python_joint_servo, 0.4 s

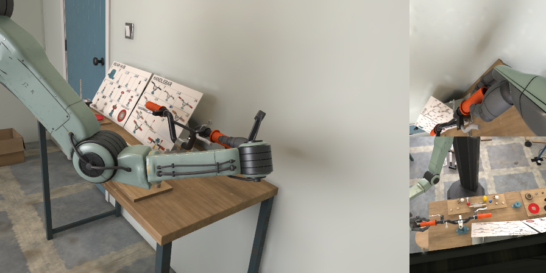R joints 14 36 68 71 -102 34, 673 102 189, -45 89 -7, 79 35 -50, 21, tips 20 34 148, 30 76 150, 8 73 150, -13 51 68. Torso joints 594. Base. Camera 457 -721 498, 16 93 -33, 99 -13 11
arm.servo_j([0.252, 0.631, 1.189, 1.239, -1.775, 0.585])
arm.gripper.move(0.021)
arm.move_thumb(0.020, 0.034, 0.148)
arm.move_index(0.030, 0.076, 0.150)
arm.move_middle(0.008, 0.073, 0.150)
arm.move_ring(-0.013, 0.051, 0.068)
torso.move(0.594)
base.move(0.000, 0.000, 0.000)

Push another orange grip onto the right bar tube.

arm.servo_j([0.213, 0.563, 1.306, 1.245, -1.757, 0.648])
arm.gripper.move(0.006)
arm.move_thumb(0.024, 0.066, 0.136)
arm.move_index(0.028, 0.059, 0.144)
arm.move_middle(0.007, 0.059, 0.143)
